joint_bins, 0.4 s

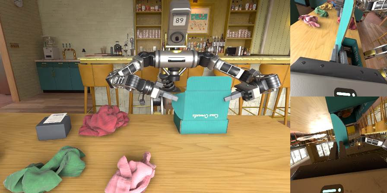R joints 58 41 -55 83 126 -66 112, 502 -75 187, -2 93 -37, -100 -2 1, 6. L joints 55 49 -49 78 130 -75 105, 503 166 185, 0 -93 -38, -100 -1 0, 5. Torso joints 328. Base. Camera 1204 -210 402, -96 -1 -28, 0 100 0

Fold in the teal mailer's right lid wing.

123 125 123 155 112 153 142 19 122 133 131 138 127 135 123 0 128 128 128 128
